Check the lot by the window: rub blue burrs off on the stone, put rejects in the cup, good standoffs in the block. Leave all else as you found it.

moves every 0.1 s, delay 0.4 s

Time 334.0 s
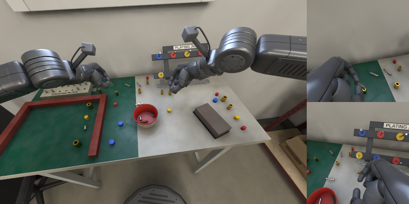C549 R516575332446582481497521598007t517531606i518563608m506543574r490541566l479539560e613528279 L452580346538590520535505407000t517465606i519446608m507455563r490457556l478458551e376546271

L469512508494491512500
L482513504497495508500
L493509502499498504500
L498504501
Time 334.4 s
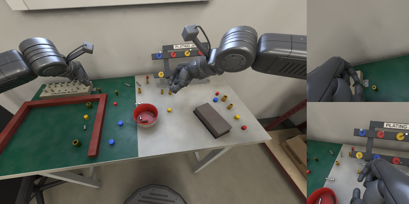C549 R516575332446582481497521598007t517531606i518563608m506543574r490541566l479539560e613528278 L430583351511598514551506414000t517465606i519446608m507455563r490457556l478458551e377544272

hold
L501499499
hold
hold
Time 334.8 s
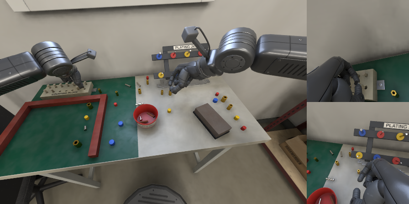C549 R516575332446582481497521598007t517531606i518563608m506543574r490541566l479539560e613528278 L418589354495600506559508419000t517465606i519446608m507455563r490457556l478458551e378545275

hold
hold
L502498499
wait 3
R501493499 L500499499501500499500
R501487499 L500502499502500498500
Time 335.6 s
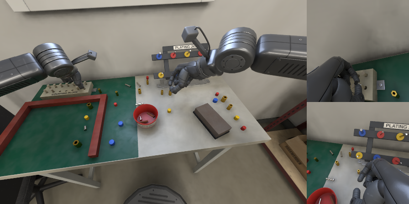C549 R516575332446582481497521598007t517531606i518563608m506543574r490541566l479539560e613528279 L418590354495600506559508419000t517465606i519446608m507455563r490457556l478458551e378545275

R501482499 L500506498502500498500
R501480499 L500509498502500499500t501496498i500504498
R501481499 L501510499t500499499i500501499
R501484499 L501508499t500501500i500499500
